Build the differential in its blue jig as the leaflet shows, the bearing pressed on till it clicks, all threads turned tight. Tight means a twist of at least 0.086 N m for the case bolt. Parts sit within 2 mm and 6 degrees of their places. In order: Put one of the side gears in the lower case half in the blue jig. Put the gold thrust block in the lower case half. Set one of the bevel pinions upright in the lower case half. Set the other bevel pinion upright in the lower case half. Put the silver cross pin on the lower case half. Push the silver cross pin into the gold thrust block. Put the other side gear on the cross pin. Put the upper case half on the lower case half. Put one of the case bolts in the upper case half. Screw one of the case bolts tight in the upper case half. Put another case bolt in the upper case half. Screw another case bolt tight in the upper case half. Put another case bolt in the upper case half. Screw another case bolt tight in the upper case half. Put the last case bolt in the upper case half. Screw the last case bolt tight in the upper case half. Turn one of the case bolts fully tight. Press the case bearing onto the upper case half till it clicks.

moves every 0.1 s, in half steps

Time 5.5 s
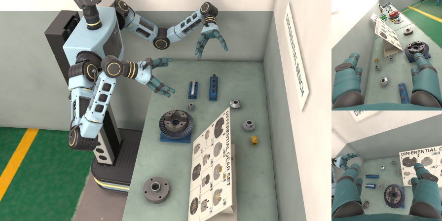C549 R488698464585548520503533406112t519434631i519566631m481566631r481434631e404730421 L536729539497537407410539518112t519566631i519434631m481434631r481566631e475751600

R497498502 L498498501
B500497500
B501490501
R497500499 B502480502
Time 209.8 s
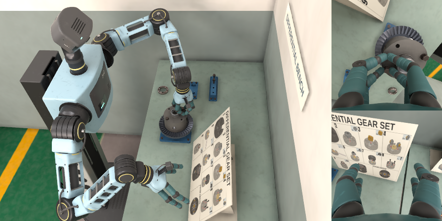C549 R494740374571570509513500401112t518434631i519565631m481565632r481434631e399753363 L500771485500600500402500480000t519507629i519494628m481487630r481513630e478697556

L496492503500520500500t500511502i500488503m500496501r500504501
L496494503m500495501r500505501
hold
Li500497500
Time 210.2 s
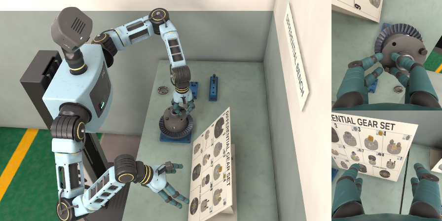C549 R494740374571570509513500401112t518434631i519565631m481565632r481434631e399753363 L500770485500600500401500488016t519515631i519483631m481483631r481517631e478696556

Li500499500m500499500r500501500
Lt500503501
L498498502500494500500
L503496504500468500500t500504501
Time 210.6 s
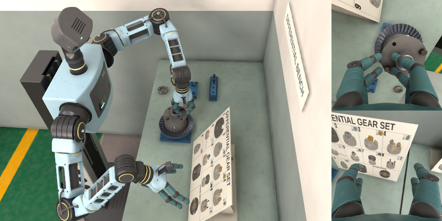C549 R494740374571570509513500401112t518434631i519565631m481565632r481434631e399753363 L500770485500600500401500487017t519516631i519482631m481482631r481518631e478696556

L509492505500432500500
L513492508500394500500e498490500
L518494514500366500500t500499500
L517498518500350500500
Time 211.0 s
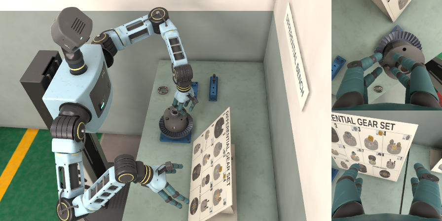C549 R494740374571570509513500401112t518434631i519565631m481565632r481434631e399754363 L502769486499600500423499436020t519519631i519482631m481482631r481518631e478695556

L513500522502342500500
L507498525502340498500
L503498526502340498500e492488513
L497498527502338498500e490486515
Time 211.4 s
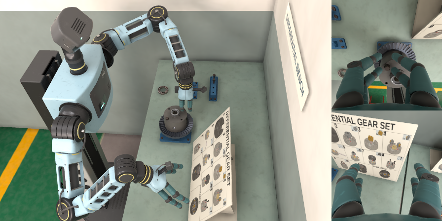C549 R494740374571570509513500401112t518434631i519565631m481565632r481434631e399754363 L504769490500600500499500400019t519518631i519482631m481482631r481518631e476695558

L493500525500338500500e490486515
L487500524500338500500e490488515
L483500522500338500500
L478498517502338500500
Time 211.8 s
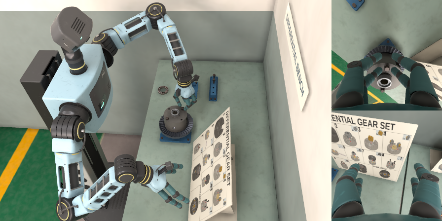C549 R494740374571570509513500401112t518434631i519565631m481565632r481434631e399753363 L502769493500600500577500436019t519518631i519482631m481482631r481518631e475692561

L475498511502338500500
L475498507500338500500e494488503
L472500502500338500500e496484499
L473500496500338500500
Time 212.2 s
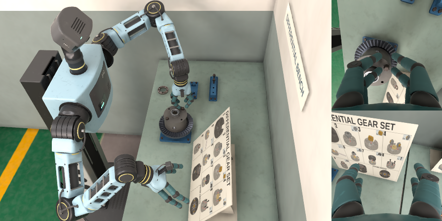C549 R494740374571570509513500401112t518434631i519565631m481565632r481434631e399753363 L498769494500600500598500519019t519518631i519482631m481482631r481518631e473691563

L475500491500342502500t500494500i500505500m500505500r500495500
L480502489500356500500
L484508488500376500500t500494500i500505500m500505500r500495500
L489510491500414500500t500498500
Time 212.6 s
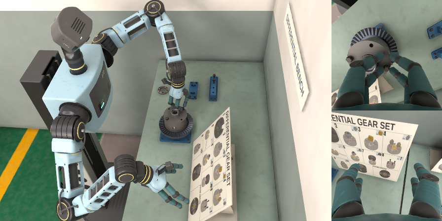C549 R494740374571570509513500401112t518434631i519565631m481565632r481434631e399753363 L495769492500600500558500582008t519512631i519487631m481486631r481514631e474689561

L494510497500458500500t500496498i500505498m500505498r500494498
L499508504500514502500t500495497i500508496m500509496r500491496
L506506511500560502500t500494497i500509496m500511495r500489495e499504506
L510504515500604500500t500495498i500508497m500512495r500488495e497506508
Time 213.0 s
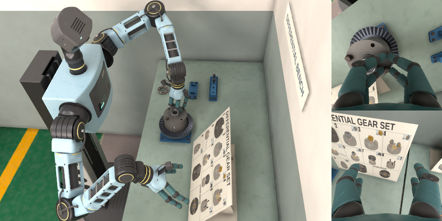C549 R493740374571570509513500401112t518434631i519565631m481565632r481434631e399753363 L495770493500600500563500578000t519507629i519493628m481487631r481512630e474690561

L516502516500634500500t500495499i500507498m500513495r500487495e497510510
L520502513500652500500t500501501i500498501m500505499r500495499e499512508
L523502509500660500500i500498501m500505499e502512502
L525502505500662500500e505512495
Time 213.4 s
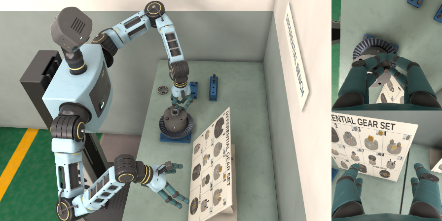C549 R493740374571570509513500401112t518434631i519565631m481565632r481434631e399753363 L499771494500600500600500510000t519508630i519492629m481486631r481513631e474691562

L524502499500664500500t500499499i500502499m500508497r500493497e507512493
L521500493500664500500t500495498i500507497m500513495r500487495e510514487
L518500487500664500500t500494497i500510495m500516493r500485493e510512487
L516500484498664500500i500509496m500515494r500485494e512512482
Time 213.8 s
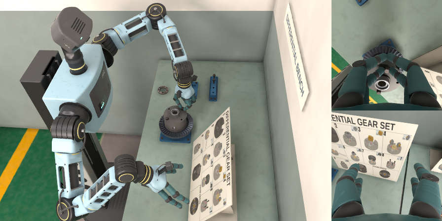C549 R494740374571570509513500401112t518434631i519565631m481565632r481434631e399753363 L502771493499600500570501429000t519506629i519494628m481488631r481512631e475693561

L511500480498664500500t500501500i500499500m500506498r500494498e511508480
L505500477498662500500t500502501i500498501m500504499r500495499
L501500476498662498500r500495498
L495500476498662498500t500499500i500501500m500507498r500492497
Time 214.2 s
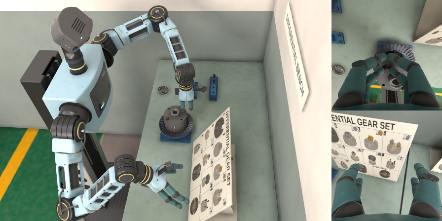C549 R494740374571570509513500401112t518434631i519565631m481565632r481434631e399753363 L504771489499600500489500401000t519508630i519492629m481487631r481513631e477694558

L489500479498662500500t500495498i500507497m500513495r500487495
L483500482498662500500t500493497i500510495m500515493r500484493e506506487
L480500485498660500500i500509496
L478500489498646500500t500501501i500499501m500505498r500494498
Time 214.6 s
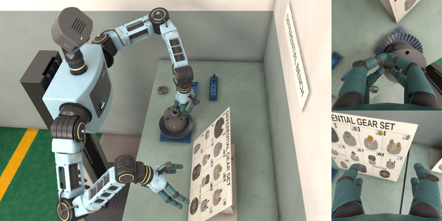C549 R494740374571570509513500401112t518434631i519565631m481565632r481434631e399753363 L502771486499600500417500444000t519506629i519494628m481488631r481513631e478696556

L479498493498624500500t500502501i500498501m500504499r500495498
L486496498500584500500t500504501i500495501m500502499r500497499
L492494501500546500500t500507501i500493501m500498500r500502500
L496494503500520500500t500509501i500491502m500496500r500504500
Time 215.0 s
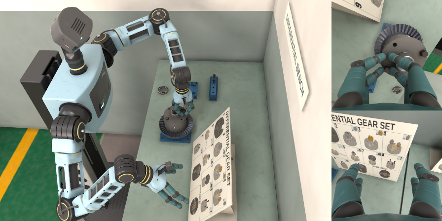C549 R493740374571570509513500401112t518434631i519565631m481565632r481434631e399753363 L500770485500600500401500487007t519512630i519489630m481486631r481514631e478696556

Li500492501m500496500r500504500
Li500495501r500503500
Lt500503500
hold
Lt500503501
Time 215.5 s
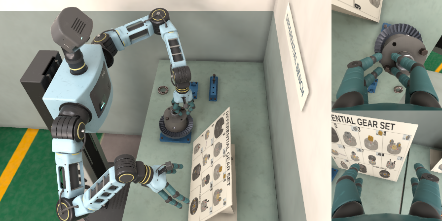C549 R494740374571570509513500401112t518434631i519565631m481565632r481434631e399753363 L500770485499600500401499488017t519516630i519483631m481483631r481518631e478696556

L496498503500494500500t500503501
L501494504500468500500t499504501
L507492505500434500500
L513492508500394498500e498490500
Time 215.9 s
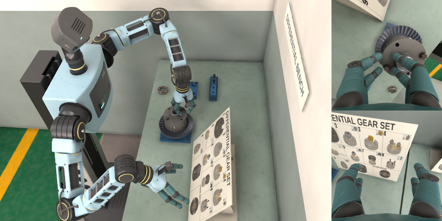C549 R493740374571570509513500401112t518434631i519565631m481565632r481434631e399753363 L500769485499600500405499468020t518519631i519483631m481482631r481518631e478696556

L518494512500366498500t500499500e498488500
L517498518500350498500e496486503
L513498522500342500500
L509498525500340500500
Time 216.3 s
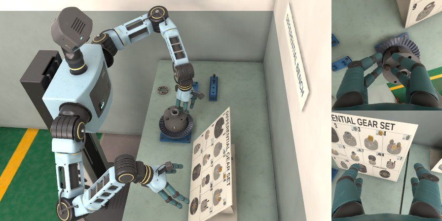C549 R494740374571570509513500401112t518434631i519565631m481565632r481434631e399753363 L503769488500600500457500410019t518518631i519483631m481482631r481518631e477694557

L503500526502338500500
L497500527502338500500
L491500525502338500500e490490515
L487498524502338500500e488486518
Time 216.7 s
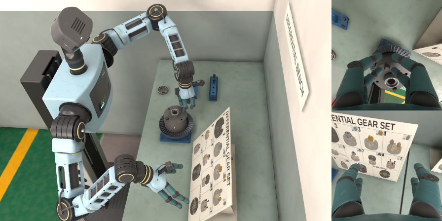C549 R494740374571570509513500401112t518434631i519565631m481565632r481434631e399753363 L503769492500600500542500409019t518518631i519483631m481482631r481518631e476693560

L483498522502338500500e490486513
L478498517500338500500e490486513
L475500511500338500500
L474500505500338500500
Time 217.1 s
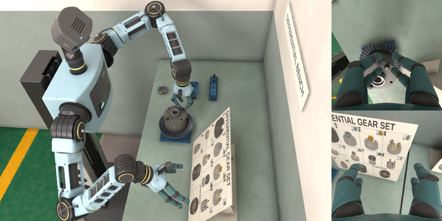C549 R494740374571570509513500401112t518434631i519565631m481565632r481434631e399753363 L500769494500600500597500475019t518518631i519483631m481482631r481518631e474691562

L474500501502338500500
L473498497502338500500e499486494
L475500491500342500500t500495500i500505500m500505500r500495500e501484490
L478502489500356500500e502484486
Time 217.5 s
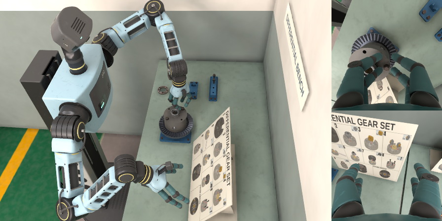C549 R494740374571570509513500401112t518434631i519565631m481565632r481434631e399753363 L496769493500600500581500558015t518516631i519484631m481484631r481516631e473689562

L482508488500376500500t500495500i500505500m500505500r500495500
L489510491500416500500t500499500i500501500m500501500r500499500
L496510497500458500500t500496499i500506498m500506498r500494498
L501508504500512502500t500495498i500508497m500509497r500491497
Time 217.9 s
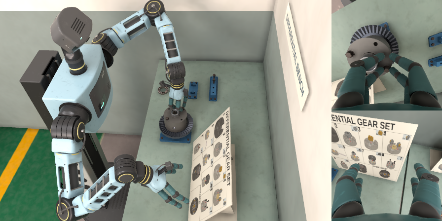C549 R493740374571570509513500401112t518434631i519565631m481565632r481434631e399753363 L495770492500600500549500587006t518512631i519489631m481486631r481513631e474688560

L506506511500560502500t500494497i500509496m500511496r500490496
L510504515498604500500t500495498i500508497m500512496r500489496
L516502516498634500500t500496498i500506497m500513494r500487495
L520502513500652500500t500499500i500502499m500510496r500491497e501512506
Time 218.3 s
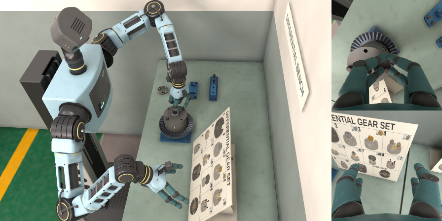C549 R493740374571570509513500401112t518434631i519565631m481565632r481434631e399753363 L497771494500600500586500550000t518508629i519495628m481487631r481512631e473690562

L523502509500660500500t500502501i500498501m500505498r500495498e504508497
L525502503500664500500
L524502497500664500500
L521502493500664500500t500497499i500504498m500511496r500490496
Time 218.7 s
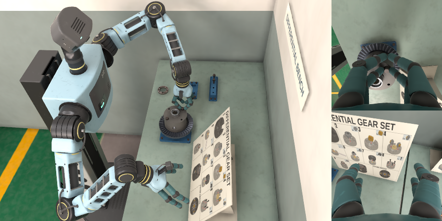C549 R494740374571570509513500401112t518434631i519565631m481565632r481434631e399753363 L501771494499600500594501466000t518509630i519493629m481487631r481513631e474691562

L518502487500664500500t500494497i500509496m500516494r500485494
L516502484500664498500e512512482
L511500478498664498500t500498499i500503499m500511496r500489496e511508480
L505500477498664500500t500502501i500497501m500505498r500495498e511508480
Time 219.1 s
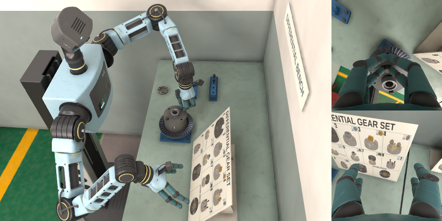C549 R494740374571570509513500401112t518434631i519565631m481565632r481434631e399753363 L504771491499600500534500406000t518508629i519495628m481488631r481513631e476693559

L501500476498664500500e511512480
L495500476498664500500e510510483
L489500477498664498500t500497499i500504498m500510496r500489496e508510485
L483500480498664498500t500494498i500509496m500515494r500484494e506506487
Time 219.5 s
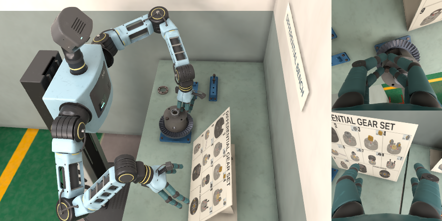C549 R494740374571570509513500401112t518434631i519565631m481565632r481434631e399753363 L503771487499600500449500414000t518508629i519494629m481488631r481513631e477695556

L480500485498662500500
L478500489500648500500t500498499i500504499m500511496r500489496
L479500495500626500500t500502500i500498501m500506498r500494498
L486498498500584500500t500504501i500496502m500503499r500497499
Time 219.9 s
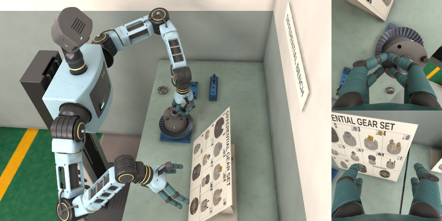C549 R494740374571570509513500401112t518434631i519565631m481565632r481434631e399753363 L500771485500600501403500475000t518509629i519494629m481487631r481513631e478695555

L492494501498546500500t500507502i500491502m500499500r500501500
Lt500508501i500489502m500496500r500504500
Lm500496500r500504500
Lm500496500r500504500
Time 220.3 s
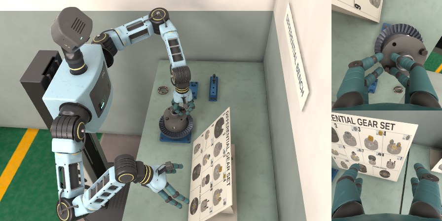C549 R494740374571570509513500401112t518434631i519565631m481565632r481434631e399753363 L500770485500600500401500488015t518515630i519484631m481484631r481516631e478696556

L496498503t500503501m500498500r500502500
Lt501503501
Lt501504501
L498498502500496500500
L503496504500468500500t500504501
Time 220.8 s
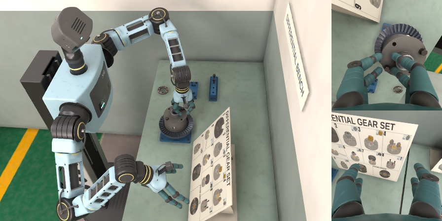C549 R494740374571570509513500401112t518434631i519565631m481565632r481434631e399753363 L500770485500600500401500487018t519517631i519483631m481482631r481518631e478696556

L507492505500434500500t500504501
L513492508502394500500e500492498
L516494512502366500500t499499500e498488500
L517498518502350500500e496486503
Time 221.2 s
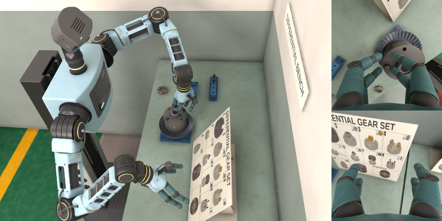C549 R494740374571570509513500401112t518434631i519565631m481565632r481434631e399753363 L502769486499600500423500436020t519519631i519483631m481482631r481517631e478695556

L513498520500342498500
L509498525500340498500t500499500
L503500526500338498500
L497500527502338500500e490490517
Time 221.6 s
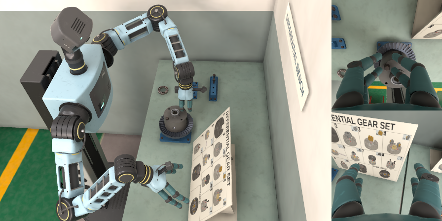C549 R494740374571570509513500401112t518434631i519565631m481565632r481434631e399753363 L504769490500600500500500400019t518518631i519483631m481482631r481518631e476693558

L494500527502338500500e490488515
L487498524502338500500e490486513
L483498520500338500500e490486513
L478498517500338500500
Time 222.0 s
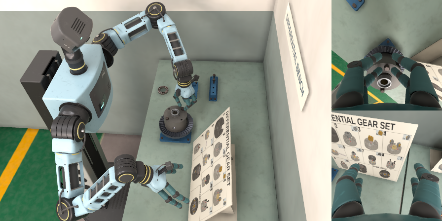C549 R494740374571570509513500401112t518434631i519565631m481565632r481434631e399753363 L502769493500600500577500436019t518518631i519483631m481482631r481518631e475691561

L476500513500338500500
L475500507500338500500
L474500501500338500500e496486499
L473498496500338502500e499482490
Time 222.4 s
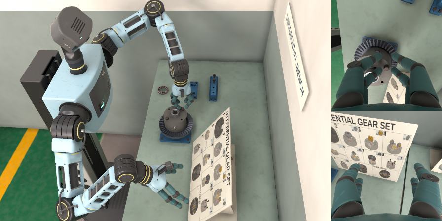C549 R494740374571570509513500401112t518434631i519565631m481565632r481434631e399753363 L498769494500600500598500519019t518518631i519483631m481482631r481518631e473690563

L475500491500342502500t500495500i500505500m500505500r500495500
L478502489500354502500
L484508488500376500500t500494500i500505500m500505500r500495500
L489510491500416500500t500495500i500504500m500505500r500495500
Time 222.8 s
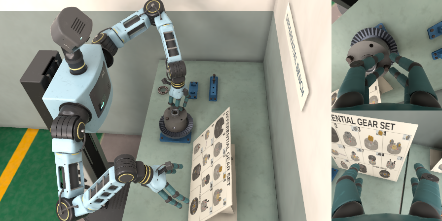C549 R493740374571570509513500401112t518434631i519565631m481565632r481434631e399753363 L495770492500600500558500582009t518512631i519487631m481487631r481513631e473687561

L494510497500458500500t500497498i500505498m500505498r500495498
L501508504500514500500t500496498i500507497m500509497r500492497
L506508511500560500500t500497498i500507497m500509496
L512506515500604502500t500497498i500506497m500510496r500491496
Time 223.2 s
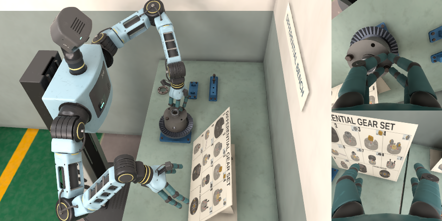C549 R493740374571570509513500401112t518434631i519565631m481565632r481434631e399753363 L495770492500600500563500578000t518508629i519494629m481487631r481513631e474688561

L516506516500634502500t500497499i500505498m500511496r500490496e499512510
L520504513500652502500t500497499i500505498m500512495r500489495e501512506
L523504509500660500500t500502501i500497501m500505498r500496499e504514499
L525504503500664500500e506514497
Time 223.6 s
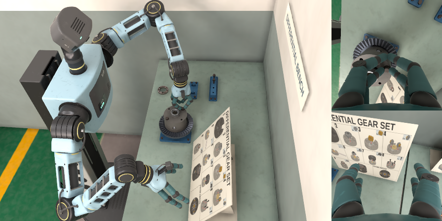C549 R493740374571570509513500401112t518434631i519565631m481565632r481434631e399753363 L499770494499600500600501510000t518508629i519494629m481487631r481513630e473690562

L524504499500664500500r500496499e509514491
L523504493500664500500t500498499i500503499m500510497r500491497e510514487
L520504487500664500500t500494497i500509496m500515494r500486494e512514484
L516504484500664498500e512512482
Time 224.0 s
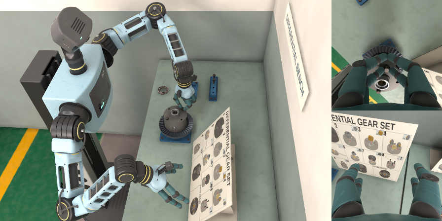C549 R494740374571570509513500401112t518434631i519565631m481565632r481434631e399753363 L502770493499600500571501429000t518507629i519495628m481488631r481512630e475692561

L511504480500664498500
L505504477498664498500t500502501i500498501m500505498r500495499
L499504476500666500500i500497501m500504499r500496499
L493504477498666500500
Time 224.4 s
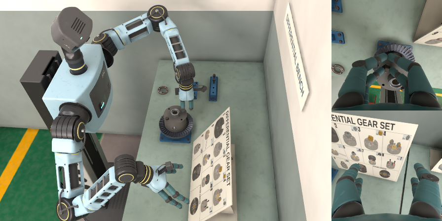C549 R494740374571570509513500401112t518434631i519565631m481565632r481434631e399753363 L504770489499600500491500400000t518509629i519493629m481487631r481513631e477693558

L489504477498666500500t500499500i500501500m500507498r500493498e510506481
L483504482498664500500t500496498i500506497m500512495r500488495e506506487
L480502485498662500500t500494498i500509496m500515494r500486494
L478502489498648500500t500495498r500486494
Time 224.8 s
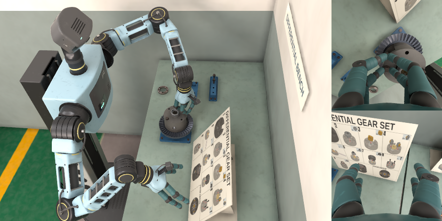C549 R493740374571570509513500401112t518434631i519565631m481565632r481434631e399753363 L502770486499600500417500444000t518507629i519495628m481488630r481513630e478694555

L479502495498628500500t500499500i500503499m500510496r500490496
L486500498498588500500t500502500i500499500m500507497r500494497
L490496501t500507502i500493502m500500499r500500499
Lt500509502i500489503m500496501r500504501
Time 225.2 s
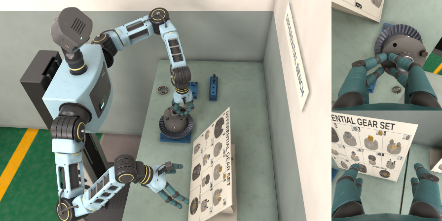C549 R494740374571570509513500401112t518434631i519565631m481565632r481434631e399754363 L500770485499600500401499486003t518511630i519492629m481486630r481513630e478696556

Lt500508502i500489503m500495501r500505501
Lm500495501r500505501
Lm500497500r500503500
Lt500504500m500499500r500501500
hold
Lt500504501
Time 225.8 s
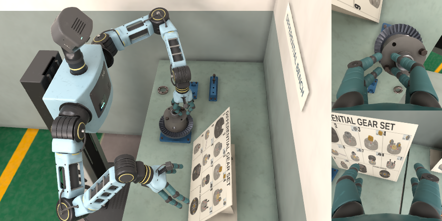C549 R494740374571570509513500401112t518434631i519565631m481565632r481434631e399754363 L500770485499600500401499488017t519516630i519483631m481482631r481518631e478696556

Lt500504501
Lt500504502
Lt500505502
L498500502500496500500
L503496504502468500500
L507494505502434500500t500505501
L511494509502394498500e499488496
